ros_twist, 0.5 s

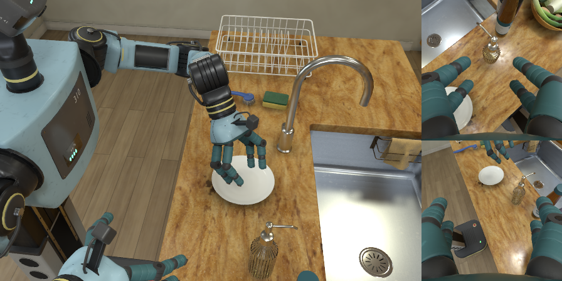R 338 -281 431, 27 77 -58, 92 -38 -8, 112, tips 19 -66 131, 19 66 131, -19 66 131, -19 -66 131. L 490 -19 322, 40 -41 -82, -66 -75 5, 53, tips 19 35 131, 19 -35 131, -19 -35 131, -19 35 131. Camera 476 -524 925, -8 70 -71, 99 12 0

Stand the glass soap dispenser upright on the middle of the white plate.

right_twist: {linear: {x: 0.000, y: 0.000, z: 0.000}, angular: {x: 0.00, y: 0.00, z: 0.00}}
right_gripper: {position: 0.112}
right_thumb: {thumb_x: 0.000, thumb_y: 0.000, thumb_z: 0.000}
right_index: {index_x: 0.000, index_y: 0.000, index_z: 0.000}
right_middle: {middle_x: 0.000, middle_y: 0.000, middle_z: 0.000}
right_ring: {ring_x: 0.000, ring_y: 0.000, ring_z: 0.000}
left_twist: {linear: {x: 0.031, y: -0.060, z: -0.086}, angular: {x: 0.15, y: 0.08, z: 0.16}}
left_gripper: {position: 0.054}
left_thumb: {thumb_x: 0.000, thumb_y: 0.000, thumb_z: 0.000}
left_index: {index_x: 0.000, index_y: 0.000, index_z: 0.000}
left_middle: {middle_x: 0.000, middle_y: 0.000, middle_z: 0.000}
left_ring: {ring_x: 0.000, ring_y: 0.000, ring_z: 0.000}
